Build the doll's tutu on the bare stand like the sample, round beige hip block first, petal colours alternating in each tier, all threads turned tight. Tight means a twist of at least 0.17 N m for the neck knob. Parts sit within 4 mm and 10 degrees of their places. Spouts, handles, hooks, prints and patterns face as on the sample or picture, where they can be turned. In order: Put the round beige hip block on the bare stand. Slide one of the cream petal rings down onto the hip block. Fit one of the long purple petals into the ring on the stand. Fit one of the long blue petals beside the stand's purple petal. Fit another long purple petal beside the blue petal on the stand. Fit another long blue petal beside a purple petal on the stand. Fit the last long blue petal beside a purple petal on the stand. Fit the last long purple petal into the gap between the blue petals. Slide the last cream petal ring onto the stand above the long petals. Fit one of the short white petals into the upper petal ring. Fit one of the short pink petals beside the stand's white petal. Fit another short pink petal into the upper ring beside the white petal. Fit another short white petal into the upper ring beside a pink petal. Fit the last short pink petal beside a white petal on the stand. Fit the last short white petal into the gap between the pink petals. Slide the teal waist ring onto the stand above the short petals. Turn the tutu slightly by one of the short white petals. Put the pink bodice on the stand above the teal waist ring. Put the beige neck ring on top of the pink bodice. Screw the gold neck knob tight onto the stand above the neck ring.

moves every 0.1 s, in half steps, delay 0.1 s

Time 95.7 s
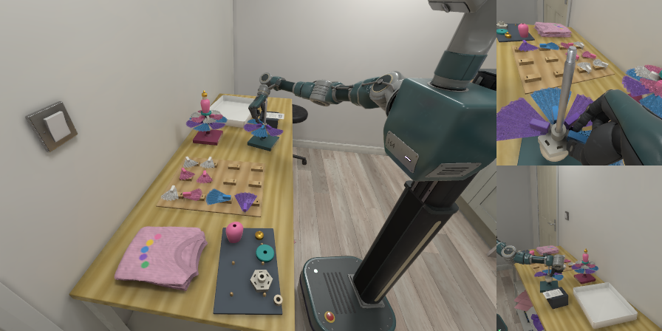C537 R521630517523591464420496440005t516532624i517561625m507545563r490543556l478542551e588584496

R505492497
R502478496501502502500
R495468486t499501500i499501500m500499503r500499502l500499501
R473466458503498500500t499500500i499502500m500500506r500498504l500500503
R448476426503492500500i499502500m500498505l500499504
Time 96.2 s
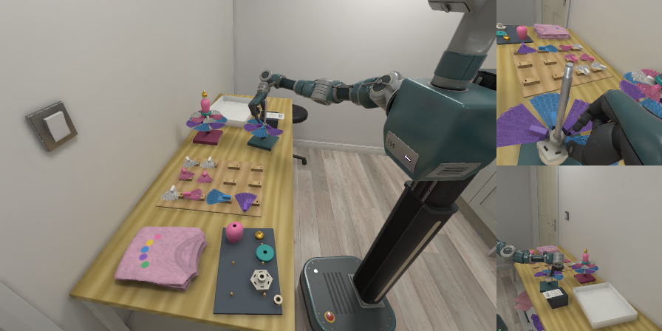C537 R520626515522591464420496440006t516531624i516561625m507544564r490542557l478541552e589583497

R428492404504484502500t500499501m499500506r500497504l501497504
R422504396504478502500m499500505r500499505l501498505
R421510394504476502500m499501505
R421510394504476502500m500500502r500501503
R422510396504474502500m500500502r500500502l500500502
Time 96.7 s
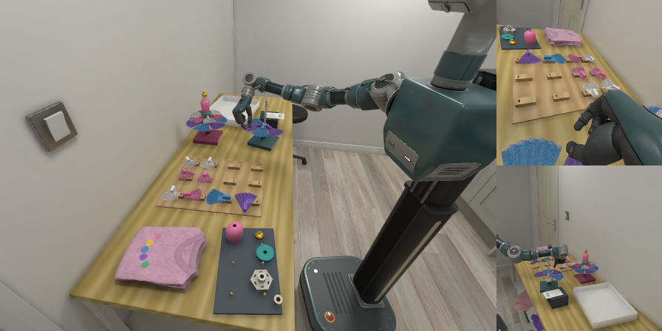C537 R499626489527592473432498426008t515530625i516563625m506544573r490540565l479539558e573588487

R424510395503474505500
R428510390503474505500
R437510385505476504500
R452510380505476504500
R471512374503474505500
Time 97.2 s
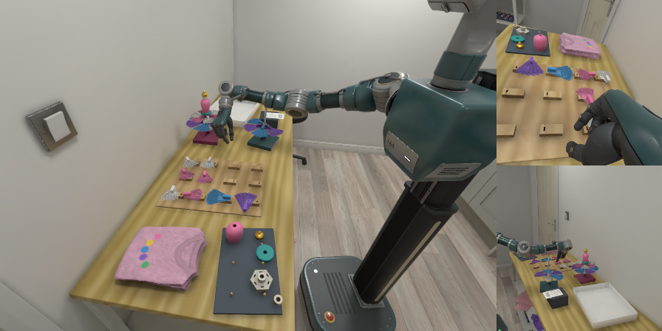C537 R481630461530594482451499413008t515530625i516563625m506543574r490540566l478539560e554588470

R486512371503474505500e475518454
R496510369503476505500
R500510368502476503500
R499512366502474503500
R499512366502474503500
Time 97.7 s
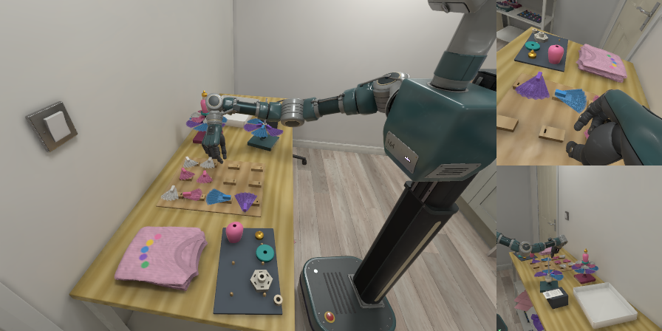C537 R478633428530595492473501404008t515530625i516563625m506543574r490540566l478539560e548593457

R499512369501476504500
R501514375501482504500
R501518390502486503500
R501522424
R500520458
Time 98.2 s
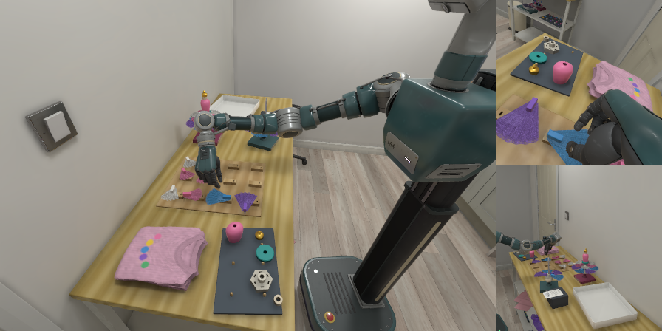C537 R478637400528596498488502401008t515530625i516563625m506543574r490540566l478539560e543596443

R501512484
R504504495498500501500
hold
hold
hold
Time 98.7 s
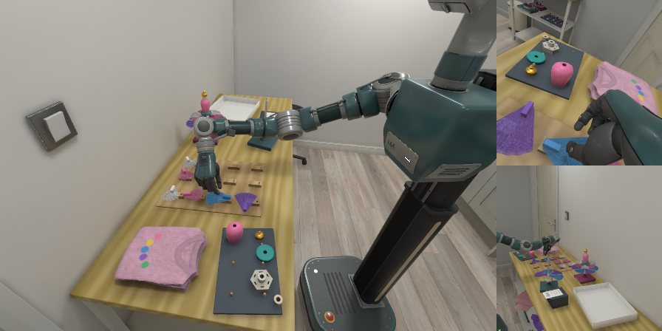C537 R477640397528596498488501401008t515530625i516563625m506543574r490540566l478539560e543596440

R514510502t500499500i500501500
R526524506499500498500
R534532510i499501500
R531530510
R525526504
R516524499
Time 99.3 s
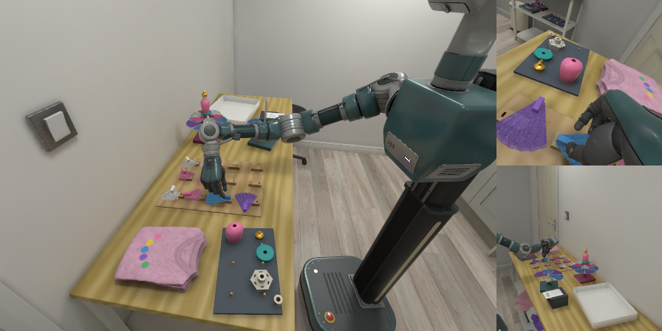C537 R484646399528596497488501401009t515529625i515564625m506543574r490540566l478539560e548603444

R508520497e501500502
R503516498
R501508502
hold
hold
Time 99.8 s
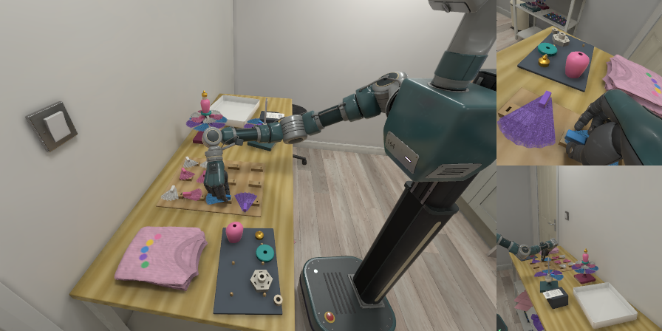C537 R485650399529596497488501401009t515530625i515564625m506543574r490540566l478539560e549604445

hold
Rt500506500i501495500
hold
Rt500506500i501495500
Rt500503499
Rt500506498i500494498m500500499r500500499l500500499
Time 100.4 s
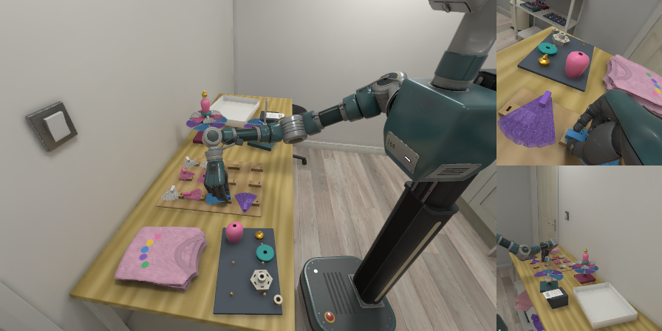C537 R485650399529596497488501401003t516534625i516561626m506543574r490540566l478539560e549604445

Rt500511496i501490496m500500497r500500497l501500497
R503500498t501514495i502487495
Rm500500497r500500497
R500490497m500500497r500500497l501501497
R500472497m500500497
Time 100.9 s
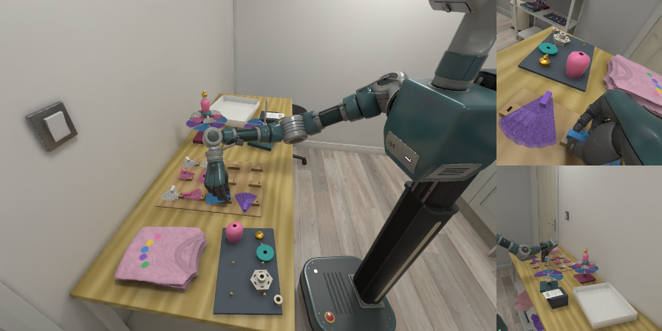C537 R485650399529596497488501401001t516535624i516560625m506544571r490540562l479539556e549604445

R508452514500504500500m500500497r500500497
R523436543500514500500m500500497r500500497l500500498
R538440571498530501500t501507498i500494498m500500497l500500498
R545452588498550501500t501506499i500495499m500500497r500501498l500500498
R547468592499562498500t501507498i500494498m500500497l500501498
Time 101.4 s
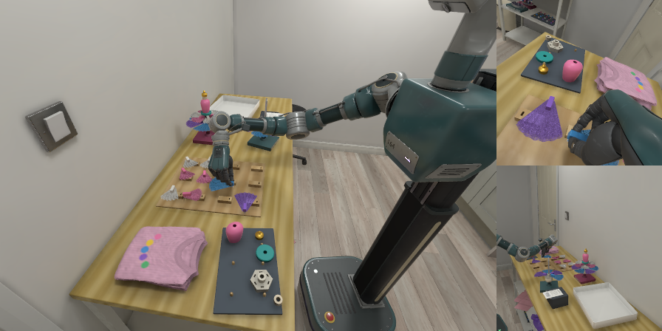C537 R489638409527596493474500403000t515536624i516558625m506544567r491540558l479540553e554604456

R546474587499568498500t501508498i501493498m500500497r499501499
R544476581499568498500t502510497i502491497m500501498r499501499
R544476581497568500500t502511496i502490496l500501499
R543476582497568500500m500501499r500501499
R544476584499568498500t501511496i501489496r500501499
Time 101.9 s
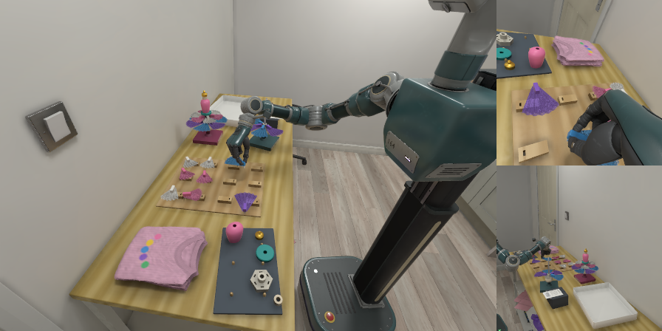C537 R501631433516596476420499441000t516537624i517558625m506545563r490541557l478542551e587606484

R546476583499568498500
R546476580500568500500
R545476578500568500500
R545478578500568500500e589486516
R544478581499568498500e578510497
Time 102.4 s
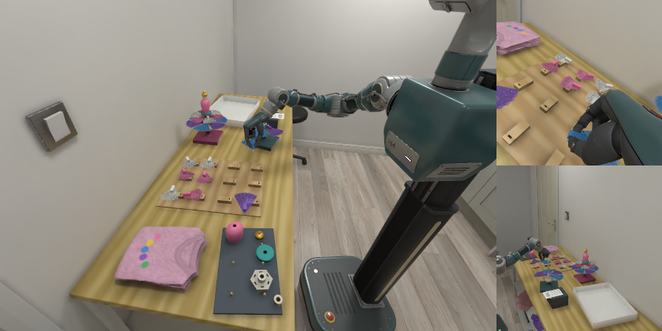C537 R510625453500596471400498491000t515537624i516558625m506545563r490542556l478542551e608598495

R544480581499570498500
R544480581502570499500
R546480580502568499500
R546480580500568497500
R546480580500570497500
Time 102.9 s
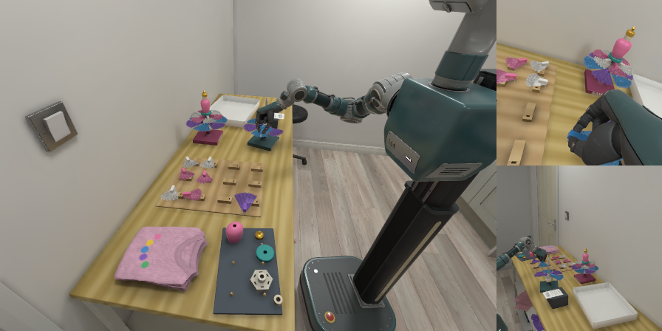C537 R521618476481596477417497555000t515537624i516557625m506545563r490542556l478542551e627604490

R545482578500570497500
R543488580499570498500
R543496580499570498500t503511497r500501499
R544506581500570497500e501508494
R542520581500564497500e505506494
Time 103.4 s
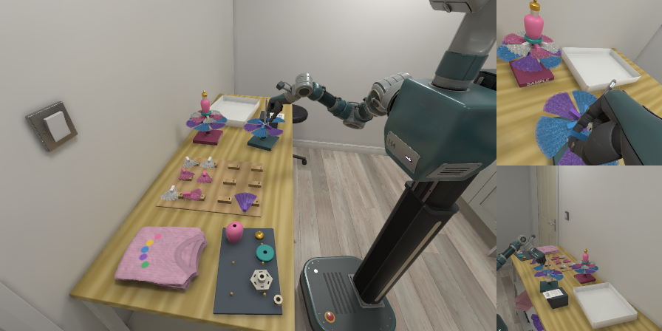C537 R532615497471596493464496593000t516537624i516557625m506545563r490543556l478542551e629608488

R538538583500552497500e511512488
R525548568500534497500e511516485
R506546540500516497500e505512489
R493532515500506500500e499506496
R494516502500502500500t500507497i501494498
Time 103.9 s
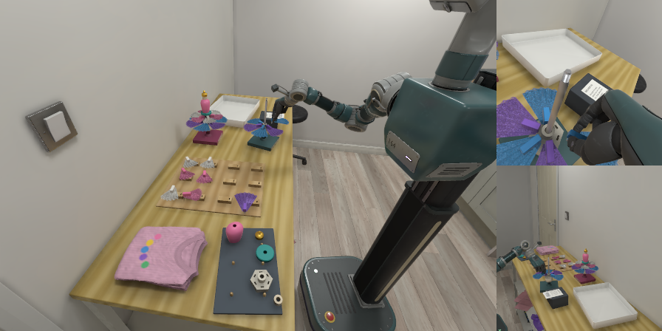C537 R536624512471596501490496599000t517537624i516557625m506545563r490543556l478542551e631610485

Rt500504499i500497500m500500501r500500501l500500501
Rm500499502r500500502
Rl500499502
R498498497500498497500t500505499i501494498m500499502
R492500496503496493500
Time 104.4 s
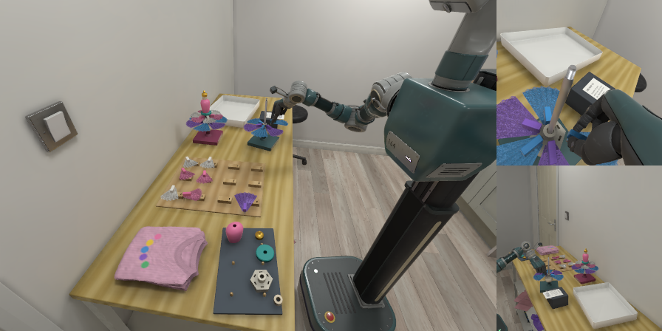C537 R536625512472596501489496599000t516537624i516559626m507544564r490543558l478541552e630610486

R489500495504496492500
R487500495506496491500
R487498495505496489500t501506498m500500501r500499501l501500501
R489500495503496490500
R495502496
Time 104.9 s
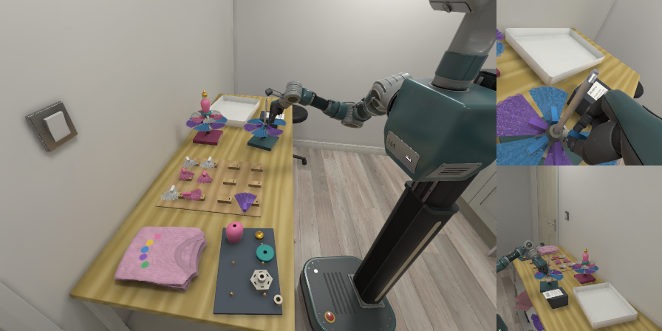C537 R533625512479598503486494599000t516537624i516558625m507544566r490542558l478541553e626607489

R500504497
R503504498
R502506499
R499506498
hold
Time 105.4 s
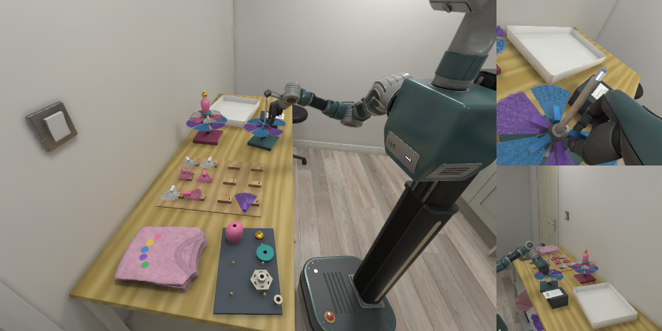C537 R532627512481598503485494599000t516537624i516558625m507544566r490542559l479541553e626607489

R499502498
R500504497
R500508497
R503508498
R503510498
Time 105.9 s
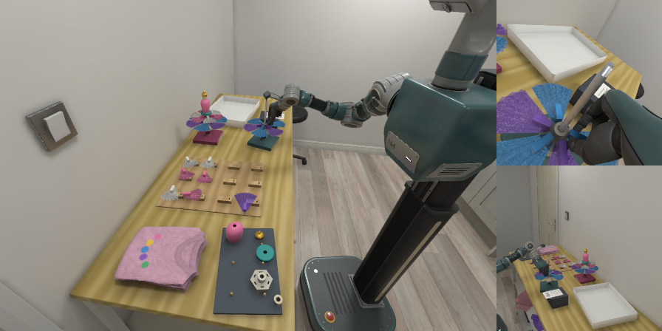C537 R532629511480598503485494599000t516537624i516558625m507544566r490542559l479541553e626607488

R503510498
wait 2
Rt500507498i501493498
Rt500508498i501491498m500501499r500501499l500500499
Rt500506498i501493498
Rt500502499i500498499m500500499r500500499
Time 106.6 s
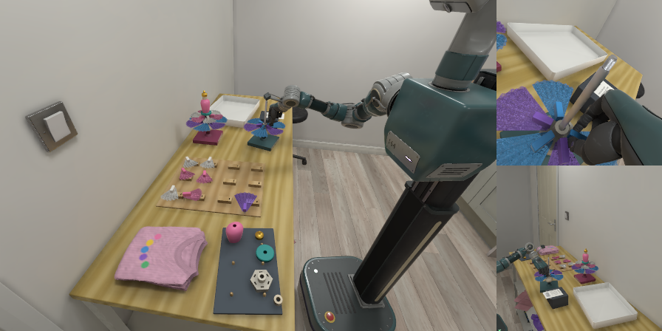C537 R532630511480598504485493599000t516537624i516558626m507544565r490542558l479541553e626608488

Rt500499500i500501500m500499501r500499501l500500501
Rt500498500i500502500
R500502497t500498500i500502500
Rt500497500i500503500
Rt500495500i500504499
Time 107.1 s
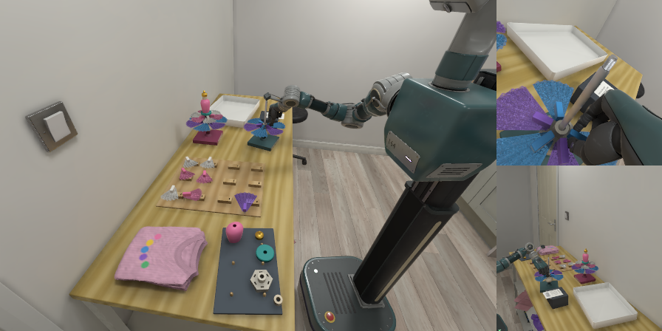C537 R532630511480598504485493599001t516536624i516560625m507544566r490541559l478541554e626608488

Rt500494501
Ri500501500
Rt499495501
R500498497
R500484497t499496501
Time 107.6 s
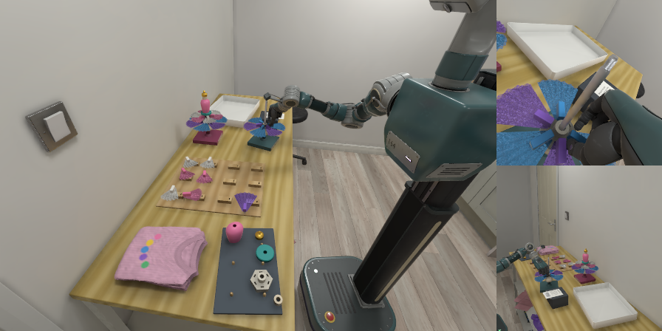C537 R532630511480598503485494599006t517533624i516564625m507544566r490541559l478541554e626608488

R507470493502498499500t499496501
R528470473500488500500t499499500m500500502r500500501l500500501
R547484448500474500500t499501500i499500500r500499504l501498503e562506484
R554502423498456501500m500500502r500499505e588510468
R545514407497442502500m500500502r500499505l501499503e593506462
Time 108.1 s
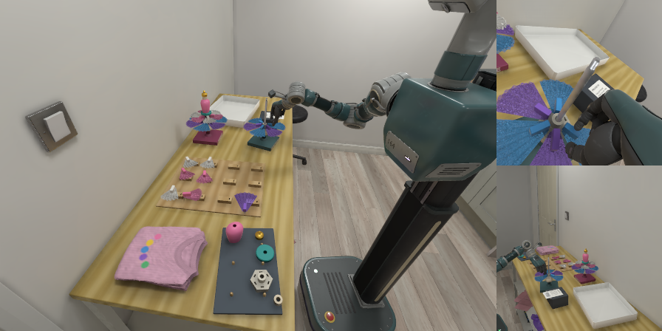C537 R537626506480598501476494597009t516529625i516563625m507543567r490541560l478540555e631608487

R530518396497436502500m500500502r500500502e581500465
R514518390498434501500m500500502r500500502l500500502e558492479
R501516390497434500500m500500502l500500502e537486494
R491514389494434499500m500500502e517480507
R479512390494434499500m499500502e492476523
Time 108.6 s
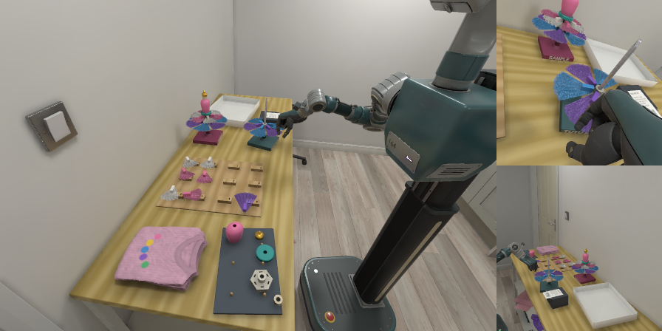C537 R544630480483598489429496570008t515530625i515564625m507543570r490540565l479539559e649607481

R466510392494434499500m499500502e465472537
R451508395496434498500m500500502e433468551
R442508396496436498500m500500502e406462558
R434508395496448498500
R434506395497464500500m500501501
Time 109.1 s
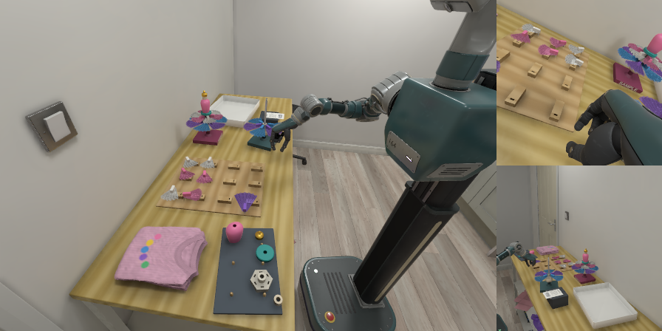C537 R534633450496597477401500515008t515530625i515564625m506543573r490540566l479539559e631598494

R437502403500482500500m500501501e384510508
R443504411e396546477
R443504408e401572449
R439506399e397580430
R434504392498500501500e396576414
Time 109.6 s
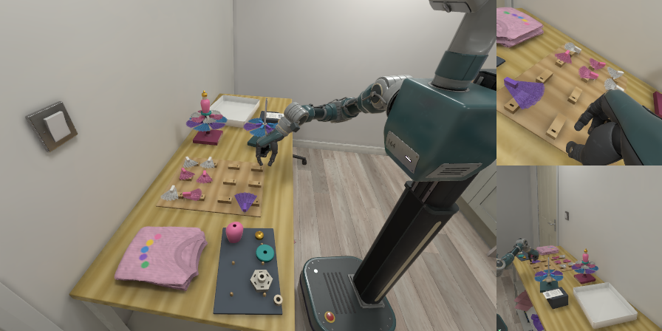C537 R520634428500597477400500503008t515530625i515564625m506544574r490540566l479539559e608606490

R433504390
R437506395
R442510399
R455516422
R472520449
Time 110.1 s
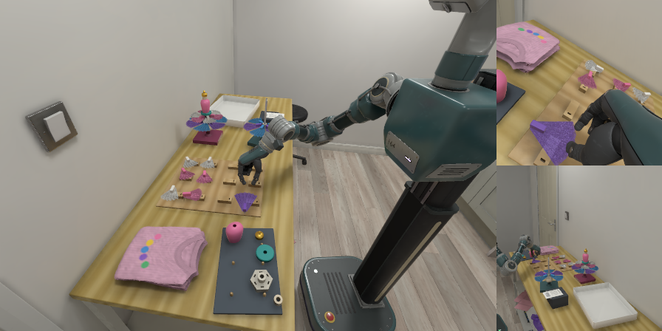C537 R502637398500597476400500503008t515530625i515564625m506544574r490540566l479539559e580622462

R488516476
R497508492
hold
hold
R502500496
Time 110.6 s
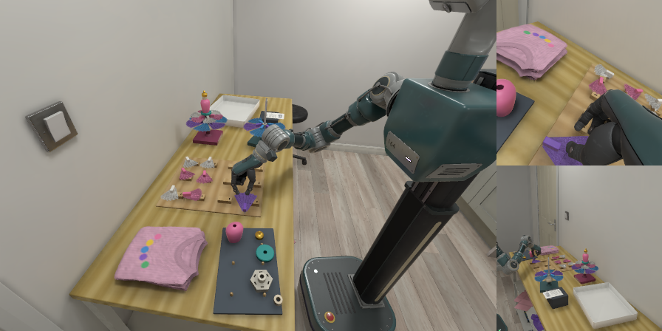C537 R499640394499597476400500503008t515530625i515564625m506544574r490540566l479539559e579623460

R505512487t500499500
R510524476499502498500
R513532469
R513532469
R507528478
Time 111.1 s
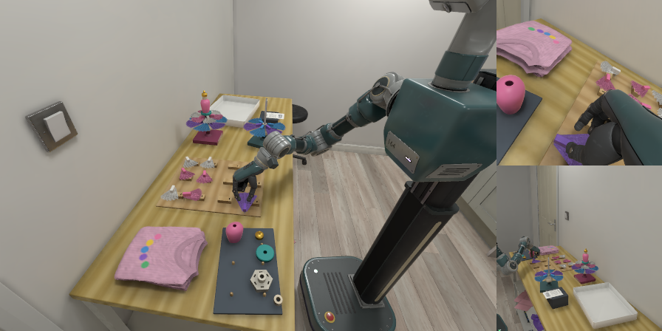C537 R501646388500597476400501504009t515529625i515564625m506544574r490540566l479539559e581626456

R504524488
R503520493
R502518496
R502510499
hold
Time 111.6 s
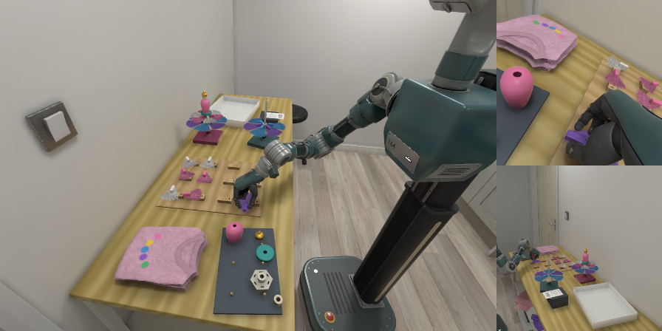C537 R501651387500597476400501504009t515529625i515564625m506544574r490540566l479539559e582627455

hold
hold
Rt500506499i501495500
Rt500506500
Rt500506500i501495500
Rt500502500i499500500
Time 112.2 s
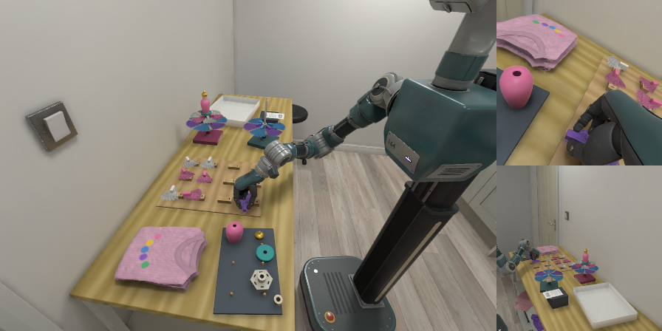C537 R501651387500597476400501504004t516533625i516561626m506544574r490540566l479539559e582627455

Rt500504498i501495498
Rt500509497i501490497m500500497r500500497l500500498
Rt500513495i502486495l501500497
Rt501512496m500500497
R502490499m500500497r500500497l501501497
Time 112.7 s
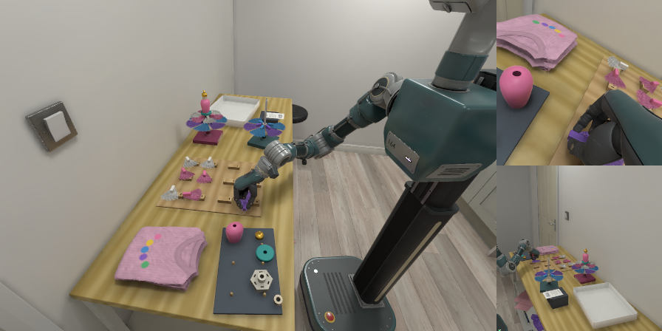C537 R501651387500597476400501504001t515535624i516558625m506544571r491540563l479539557e582627455

R502474499t501509497i502491497m500500497
R498454514t500504499i501495499m500500497r500500497l500500498
R490442541t500503499i501496499m500500497r499500497l500500498
R480444573502502499500m500500497r499501498
R469456599500504500500l500501499
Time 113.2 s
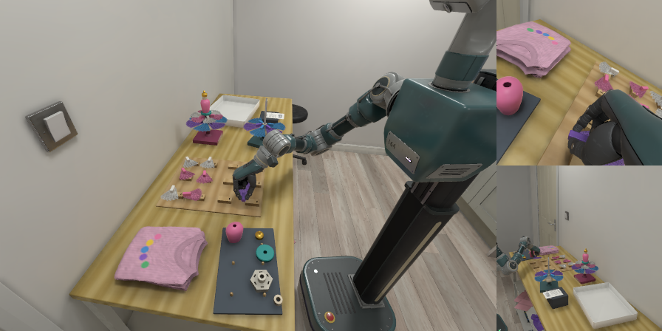C537 R499640395500597476400501504001t515535624i516558625m507544567r490540559l479540553e579623460

R467468613500506500500t500504499r500502499
R465472617498508501500e514458566
R466474616500508503500
R465474617500508503500
R465474617501508502500t501505499i500495499
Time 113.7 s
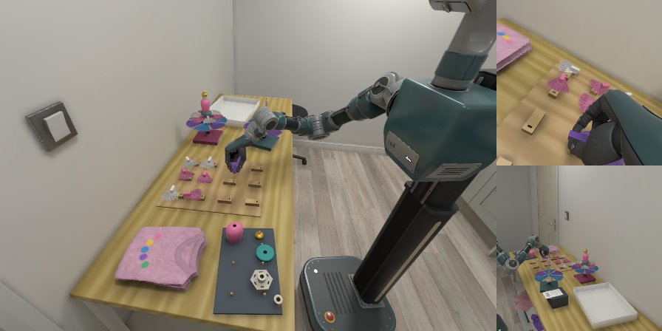C537 R490633422497597475400500510001t515535624i516558625m507544566r490542558l479541553e582615473

R465474617501508502500
R465474617501508502500t501506499i501494498m500500499
R465474617500508503500t501505499i501495498
R466472616500508503500t501506498i501494497l500501499
R466474616500508503500t501507497i501492497m500500499r500501499
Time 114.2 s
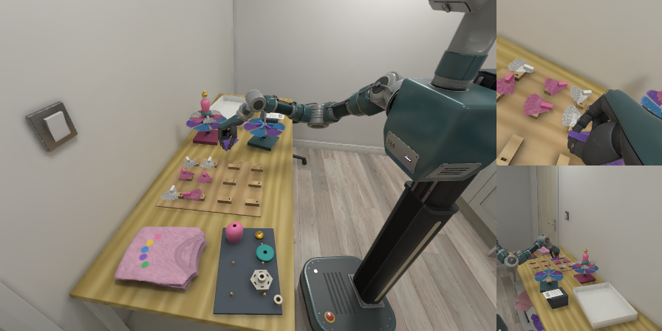C537 R480627453495597475401499517000t516536624i516558625m507544565r490542558l479541553e584606482

R475474618501508502500t501509497i501491497m500501498r500501498l500501498
R490476619501508502500t501510497i502490497
R513478620501508502500t501511497i502489496
R538484617500508503500
R555488613500508503500t501509498i501490497m500500499
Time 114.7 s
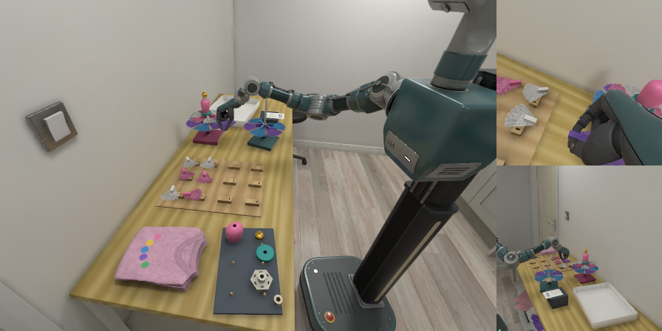C537 R479621487492596475403498524000t516536624i516557625m507545563r490543556l478542551e587596490

R564488609501508502500t500505498i500494498
R568488604501508502500t500503499i500496499m500499501l500500501
R573488600500508500500m500499502r500499501
R583488594500508500500r500499502l501499502
R594486583501508502500m500500502
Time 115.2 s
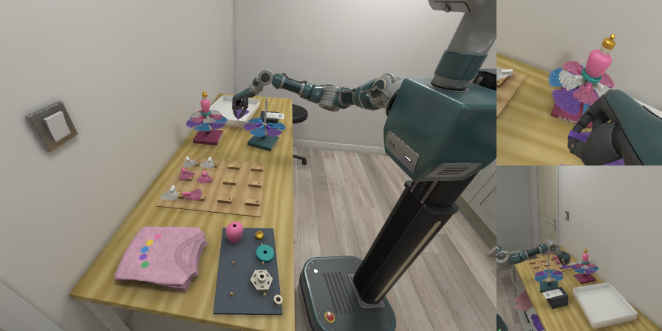C537 R494618512489596475405497530000t515536624i516557625m507544564r490542557l478542552e600591497

R606488565501508502500t501505498i501494498
R619494544500508500500t500507498i501493498
R617508518500506500500t500508498i501492497m500500499r499501499l500501499
R610530489500504500500t501509498i502491497m500500498r499501498
R581542473t501510497i502489496l500501498
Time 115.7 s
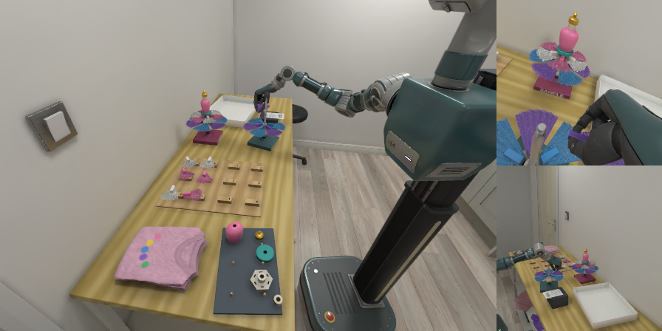C537 R524619524485596476407495536000t515536624i516557625m507544565r490543558l478542552e624600494

R543540470t501512496i502488496m500501498
R511528478
R500516486t501507498i501492498r500501499
Rt501504499i501495498
Rm500499502r500500501l500499501
